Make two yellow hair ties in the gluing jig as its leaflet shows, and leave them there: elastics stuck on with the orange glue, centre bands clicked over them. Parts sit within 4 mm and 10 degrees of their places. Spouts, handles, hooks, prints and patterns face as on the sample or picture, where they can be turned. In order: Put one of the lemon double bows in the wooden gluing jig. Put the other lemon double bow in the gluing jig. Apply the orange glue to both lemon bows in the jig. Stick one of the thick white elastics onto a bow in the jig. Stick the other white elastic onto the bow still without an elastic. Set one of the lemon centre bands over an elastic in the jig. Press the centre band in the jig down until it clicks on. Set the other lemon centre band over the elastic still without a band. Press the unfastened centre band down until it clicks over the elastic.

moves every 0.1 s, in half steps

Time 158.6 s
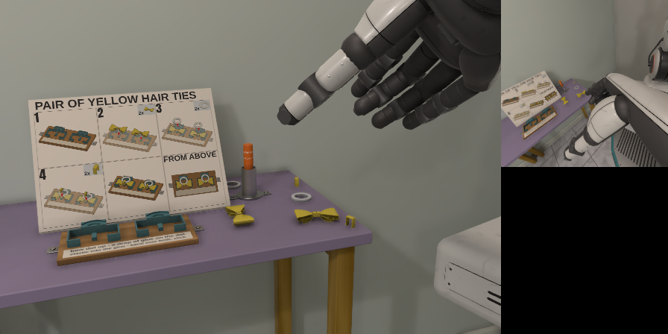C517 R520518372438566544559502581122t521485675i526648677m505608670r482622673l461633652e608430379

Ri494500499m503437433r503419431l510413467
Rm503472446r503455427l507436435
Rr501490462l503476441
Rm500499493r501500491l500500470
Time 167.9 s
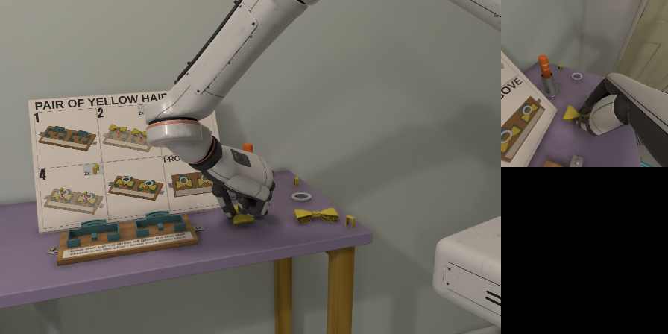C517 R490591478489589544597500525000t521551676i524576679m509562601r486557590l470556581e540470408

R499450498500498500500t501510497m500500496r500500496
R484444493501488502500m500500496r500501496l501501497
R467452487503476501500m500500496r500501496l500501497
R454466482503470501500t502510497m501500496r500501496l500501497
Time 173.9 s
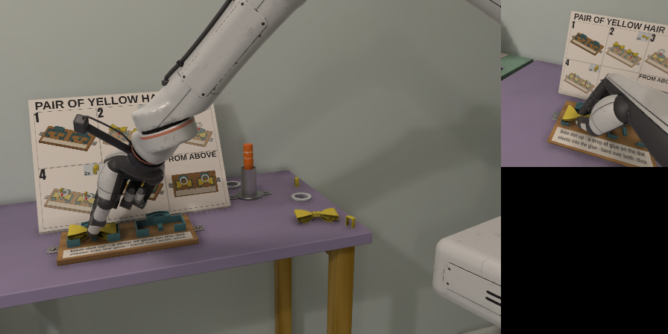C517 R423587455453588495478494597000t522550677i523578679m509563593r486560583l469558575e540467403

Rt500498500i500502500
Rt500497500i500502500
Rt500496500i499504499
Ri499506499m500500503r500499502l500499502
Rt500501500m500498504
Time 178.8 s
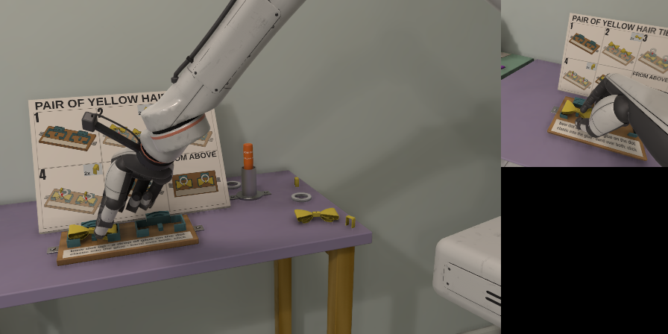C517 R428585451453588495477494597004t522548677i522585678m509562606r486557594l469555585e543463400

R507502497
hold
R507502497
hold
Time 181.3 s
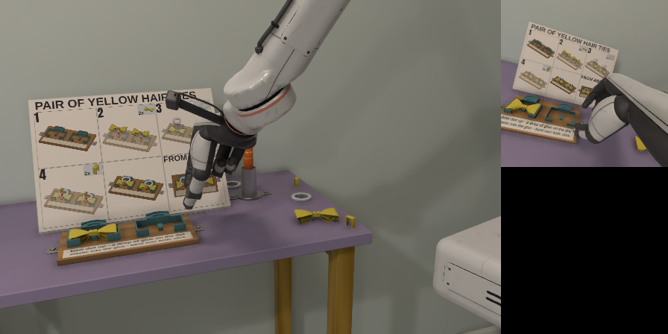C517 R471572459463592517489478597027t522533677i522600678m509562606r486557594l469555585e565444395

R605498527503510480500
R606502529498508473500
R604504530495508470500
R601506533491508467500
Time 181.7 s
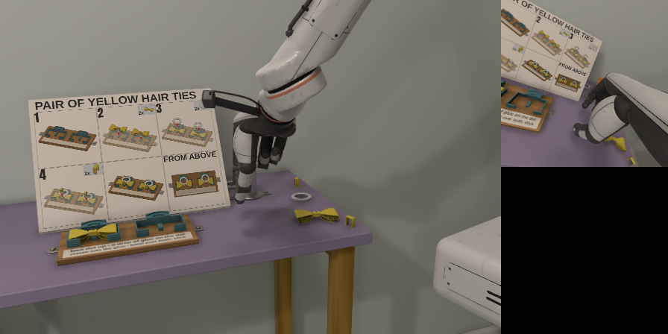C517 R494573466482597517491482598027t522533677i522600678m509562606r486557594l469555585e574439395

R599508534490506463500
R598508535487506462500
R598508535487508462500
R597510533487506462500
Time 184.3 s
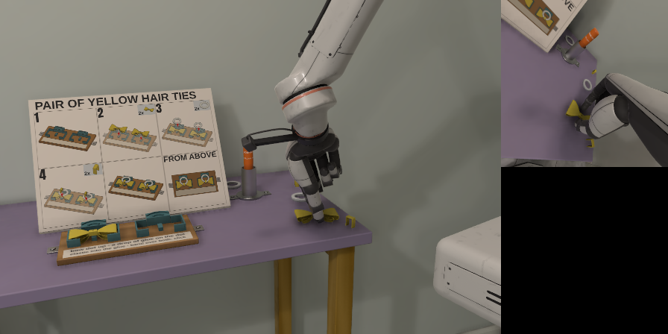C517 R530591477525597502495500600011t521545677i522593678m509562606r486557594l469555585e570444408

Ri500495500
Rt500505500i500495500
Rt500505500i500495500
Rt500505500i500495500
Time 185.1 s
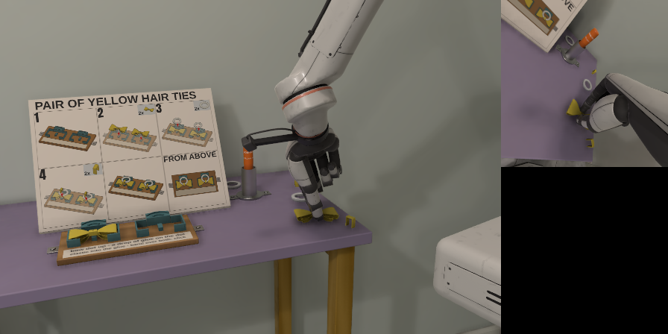C517 R530591477525597502495500600000t521555677i523583679m509562606r486557594l469555585e570444408

Rt500504498i500495498m500500499r500500499l501500499
Rt501508497i501492497m500499495r500500496l501501496
Rt501510497i501490497
Rt501510497m500500495r500500496l501501496
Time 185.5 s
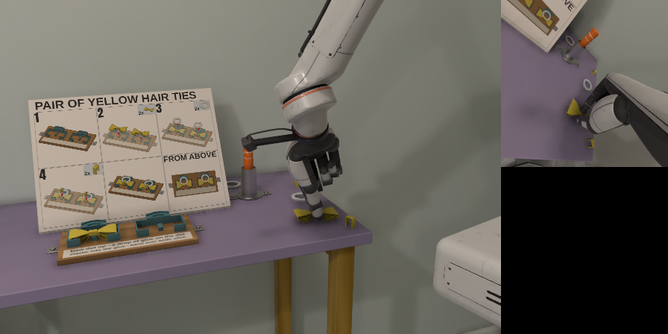C517 R530591477525597502495500600000t521555676i523581678m509561601r486557590l470556581e570444408

Rm500500495r500500496l501501496
Rr500500496
Rm500500496r500501496l500501497
R502494499m500500496r499501496l500501497
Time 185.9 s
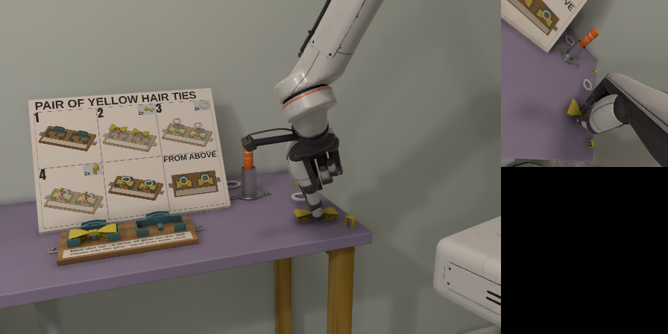C517 R530591477525597502495500600000t521555676i523581678m509562596r486558585l470557577e570444408

R502470499
R495446498m500500496r499501496l500501497
R469440493500496500500m500500496l500501497
R439446487499494498500
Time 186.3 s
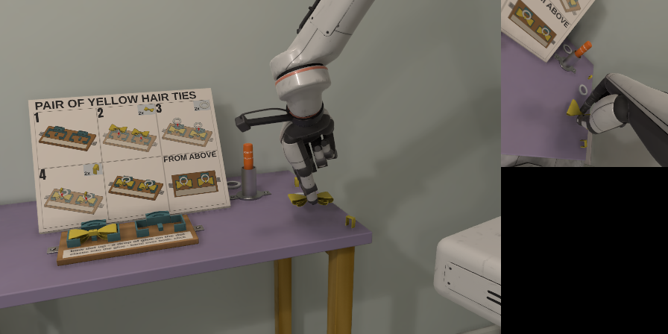C517 R525581476525597502493499600000t521555676i523581678m509562591r486558581l469559573e574441404

R416456484499492498500m500501497r500502498
R402464481500490500500
R399472479500490500500
R398474480498490501500
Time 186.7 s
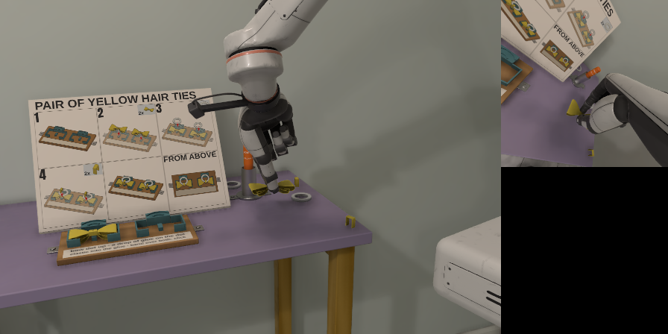C517 R504574472526597504486499599000t521555676i523581678m509563589r486560580l469559572e569443401

R395478479498490501500
R396486481499490503500
R398496482501490502500
R396502481501490502500
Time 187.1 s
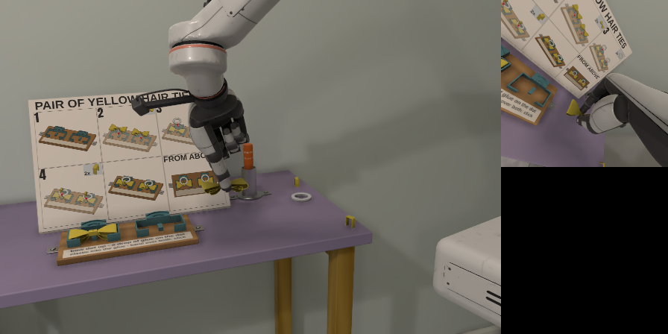C517 R483571469526596506480500598000t521555676i523581678m509563589r486560580l469559572e558450401

R396508481499490503500
R396512483499490503500
R398516482501490504500
R407522483501490504500
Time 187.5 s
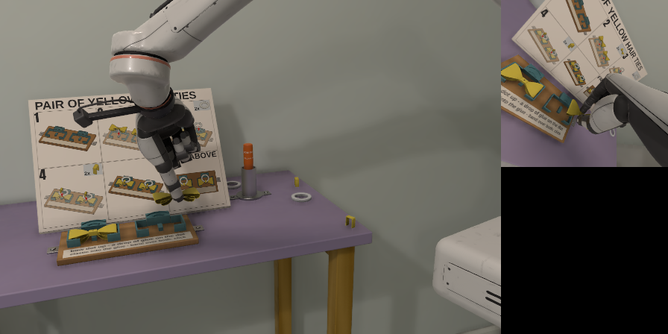C517 R457575464525596508472500596000t521555676i523581678m509563589r486560580l469559572e545462401

R440538489
R475550497
R496534501
R503510503
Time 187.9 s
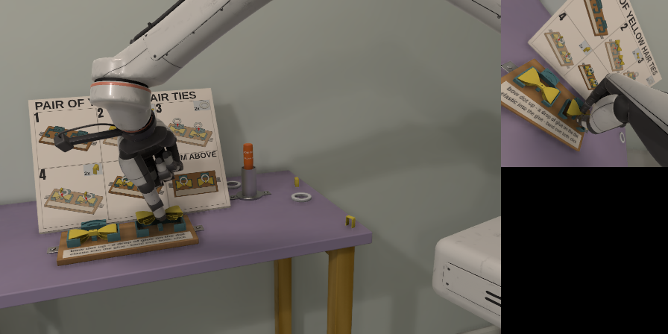C517 R451583463525597508471500596000t521555676i523581678m509563589r486560580l469559572e538471401

hold
hold
hold
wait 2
R502498499497502499500
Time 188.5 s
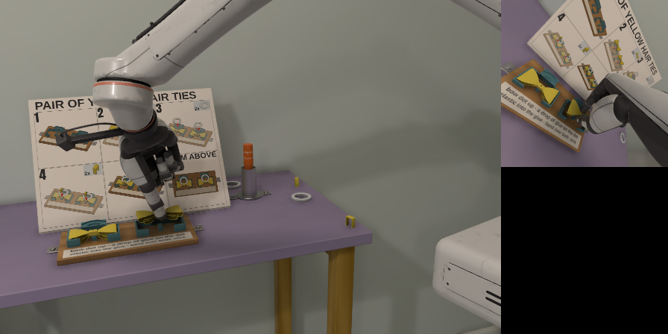C517 R451583463524597508471499596000t521555676i523581678m509563589r486560580l469559572e538470401

R503500501493504498500
R501504504491504499500
R503506501
R502508499498502501500
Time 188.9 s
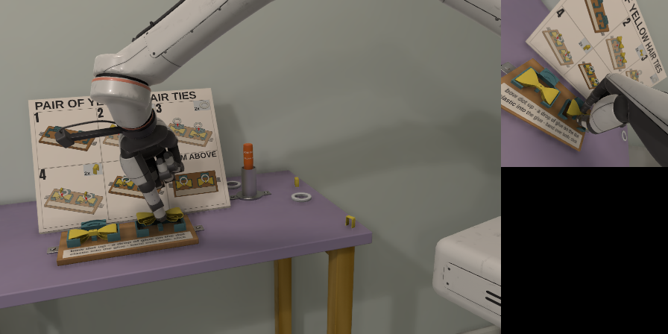C517 R452584463525597503473504596000t521555676i523581678m509563589r486560580l469559572e537472403

R501508497
R502510499
R504510499
R504508499
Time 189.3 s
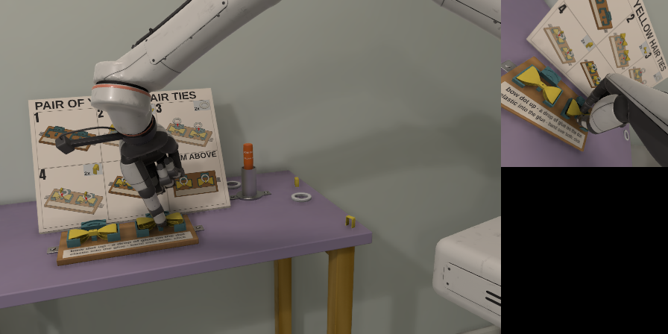C517 R452587463525597503474504596000t521555676i523581678m509563589r486560580l469559572e537473403

R502508499
R502508499
R502498499
hold
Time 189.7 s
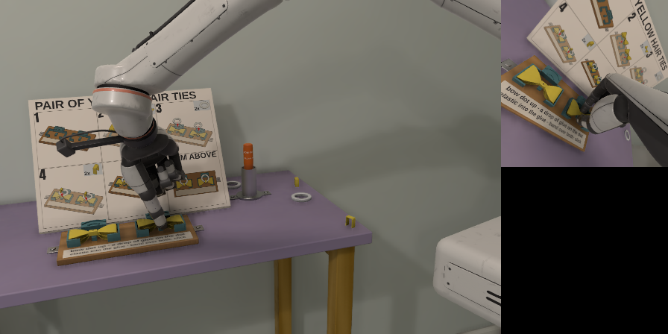C517 R452588463525597503474504596000t521555677i523581678m509563589r486560580l469559572e536473403

hold
hold
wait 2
Rt502508498i501494499m500501500r500501500
Rt500503499i500498499m500501500
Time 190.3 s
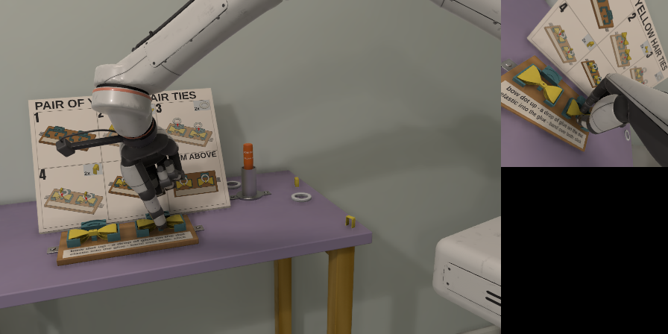C517 R451588463525597503474504596000t521555677i523581678m509564589r486560580l469559572e536473403

Rt500499500i500501500m500499500r500499500
Rt500499500i500501500m500499500r500499500
Rt500498500i500502500
Rt500498500i499503500
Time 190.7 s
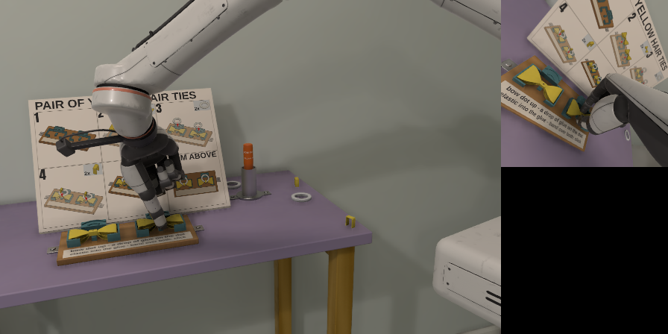C517 R451588463525597503474504596000t521553677i523581677m510563589r486559580l469559572e536473403

R502498499t500498500i499504500
Ri499505501
Ri499506501
R504492499
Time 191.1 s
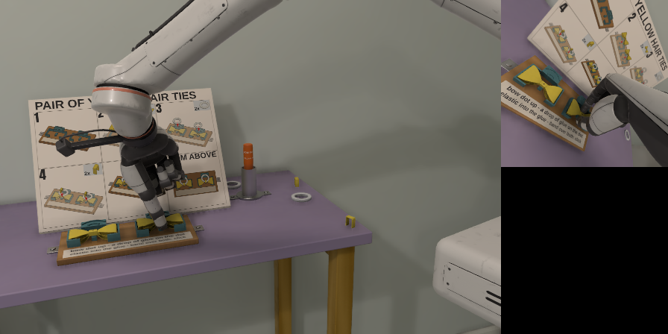C517 R451588463525597503474504596000t521551677i523582677m510563589r486559580l469559572e536473403

R504484499i499506501
R502472499i499505501
R502464499
R504472499t500497500i500499500m500498504r500499503l501498503
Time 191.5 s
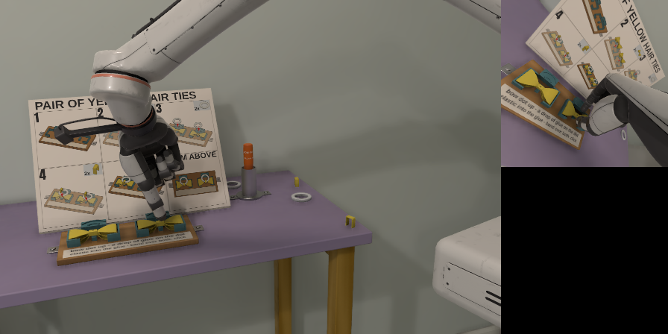C517 R452582463525597503474504596003t521551677i522588678m510563589r486559580l469559573e538471402

Ri500496500m499499510r500498509l501497507
R502498499m499499508l500499506
Ri500498500r500499504l500499504
R504492500500498500500m500500503r500500503l500500502
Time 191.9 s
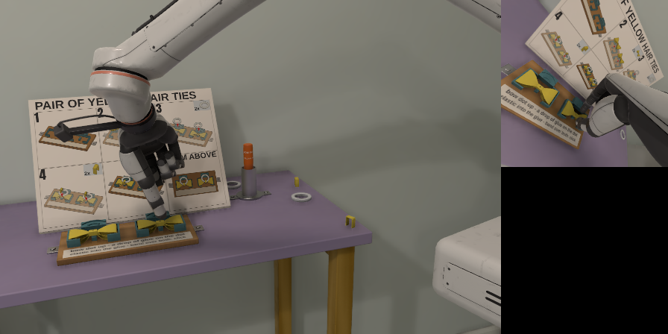C517 R452582463525597503474504596003t521548677i522585678m509561598r486557588l469556579e538470402

R513468506497492499500m500500503r500500503l500500502
R519444510493488498500m500500503l501500502
R516456509494490500500i501500500m499500503r499500503l501500502
R508484503m499500503r499500503l501500502
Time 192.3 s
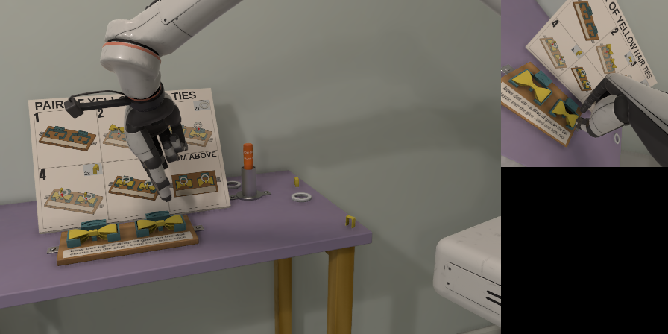C517 R454574464525597501467507594003t521548677i522585678m509561601r486557591l470556582e543464403

Rm499500503l500500502
Rm500501503r500500501l500499502
hold
Rt500493501i499509502
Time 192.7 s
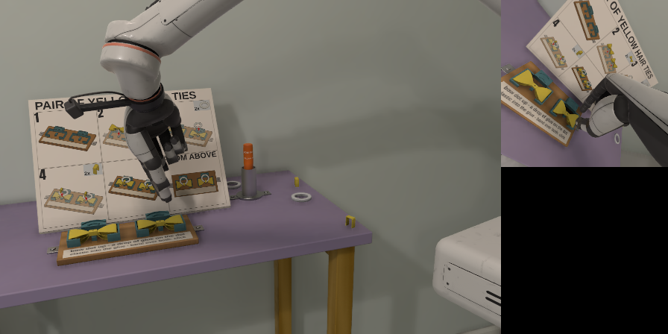C517 R454574464525597501467507594004t521548677i523585678m508562605r486557594l469555584e543464403

Rt500474504i498529504l501500500
Rt500457503i498543502
Rt501447497i500544497
Rt501461494i500535494
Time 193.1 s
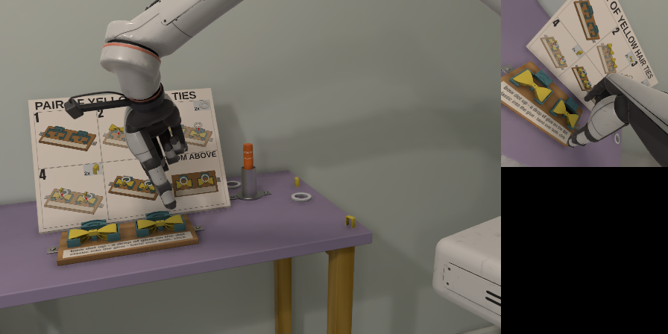C517 R454574464525597501467507594079t521498679i522634680m508562605r486557594l470555584e543464403

hold
Rt500492498
hold
hold
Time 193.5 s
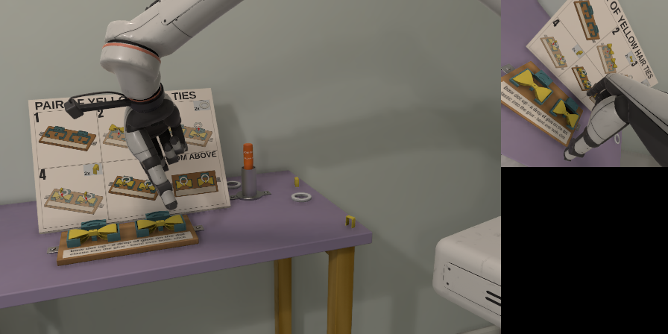C517 R454574464525597501467507594100t521484675i521648676m508562605r486557594l470555584e543464403

hold
R515464522502488499500t500508502i500498501
R527430545506474500500t500513502i500492502
R534410558506468500500t500515501i500489501
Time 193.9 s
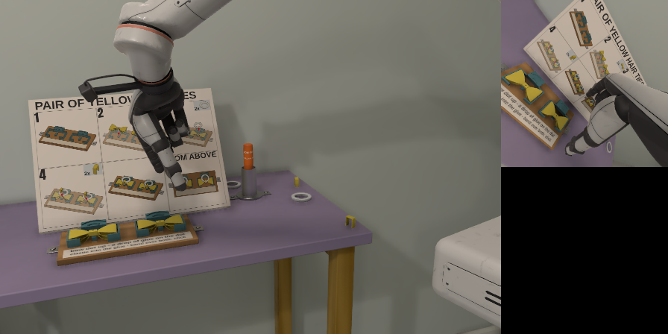C517 R457565471525596507456505589086t522494677i522642678m508562605r486557594l470555584e547460404

R535418555506468500500t500511500i500489501
R533420556506468500500t500509500i500489500
R532418554506470500500t500511500i500488500
R532418554504470500500t500512500i500489500
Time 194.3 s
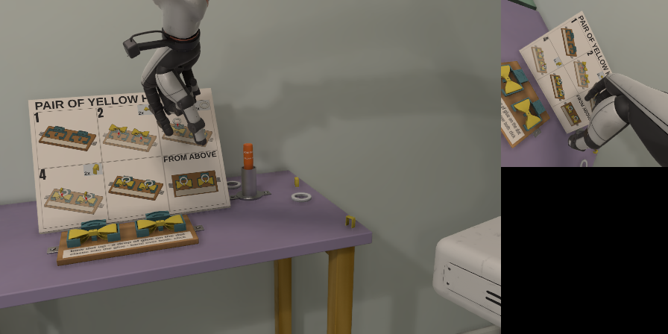C517 R463549482524596516438502578068t522506677i522629678m508562605r486557594l470555584e560450405

R534420553504470500500t500510500i500489500
R535418555506470500500t500509500i500488500
R534418553506468500500t500508497i500489495
R534426553506468500500t500508492i500488487
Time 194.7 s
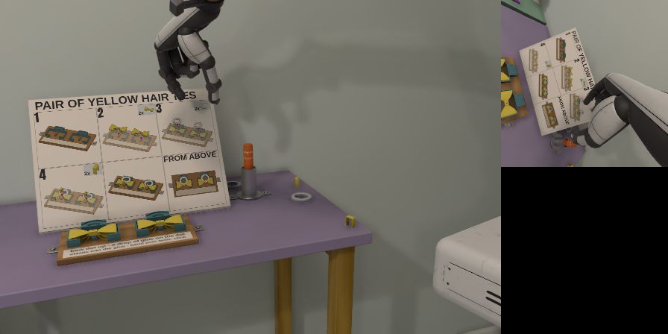C517 R470530496519594527419499559045t522520675i522611675m508562605r486557594l470555584e570444406

R535436551506468500500t500510484i501488479
R537456544506466500500i502490484
R536474537506464500500t500503493i501497492
R536496531506466500500t502505492i501498499
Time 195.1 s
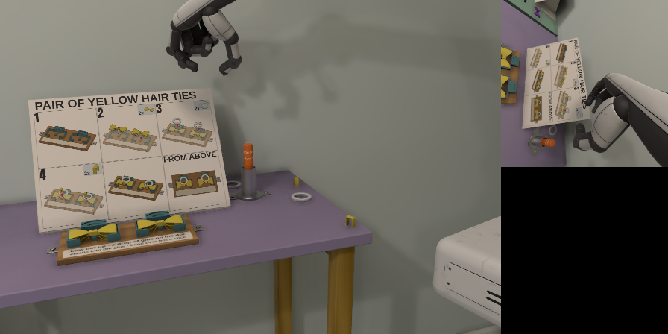C517 R477522505512593536407498536031t522529661i523600657m508562605r486557594l470555584e578441407

R534510527506466500500t502508493i501498499
R532524522506466500500t502509494i501495499m501500497r500500497l500500498
R533534517506466500500t500501499i500499500m501500500r501500500l500500501
R533544513504468500500t499496502i499499500r500500501l500500501
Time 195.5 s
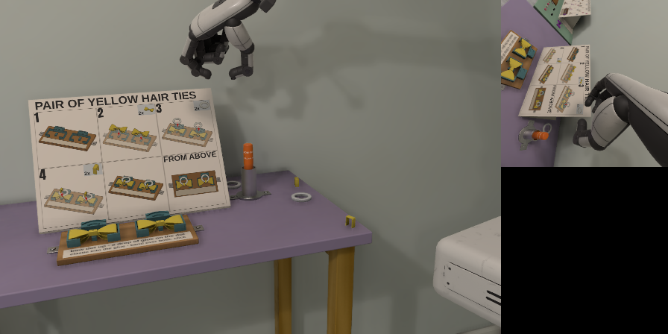C517 R483528510503591542401498511022t524536655i524597656m509562604r486557593l470555584e582440410

R533550513504466500500t499498500i499502500m500500502
R532558511506466500500t500500499
R532558509506466500500i500501500
R532558509506466500500
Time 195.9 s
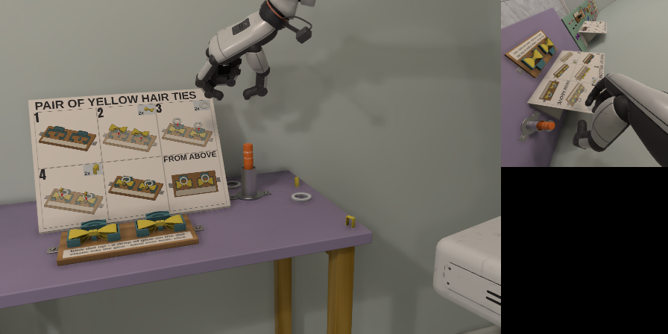C517 R489540513492589546401499486024t523535654i524598656m509562605r486557594l469555585e583442415

R532560511506466500500
R530560512506466500500
R530564512506466500500
R521568511504474499500
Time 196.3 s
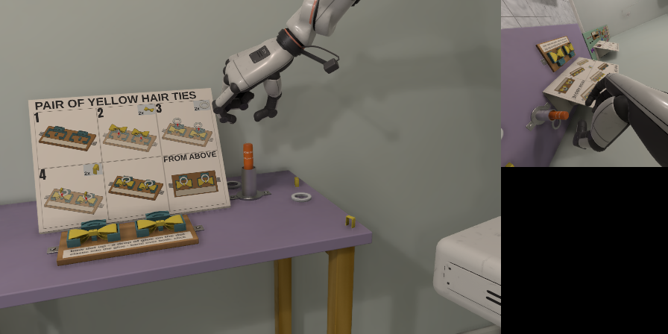C517 R495554516481586547408500462024t523535654i524598656m509562605r486557594l469555585e583446423

R511570511502486499500
R503548507500494500500
hold
hold
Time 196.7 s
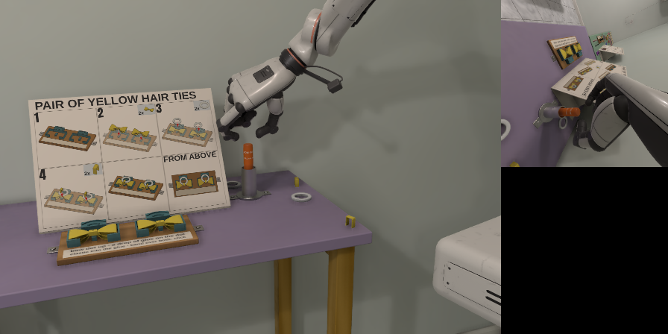C517 R495563517479586546409500458024t523535654i524598656m509562605r486557594l469555585e581451429

R503498497
hold
hold
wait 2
R502518499t501505500i500496500
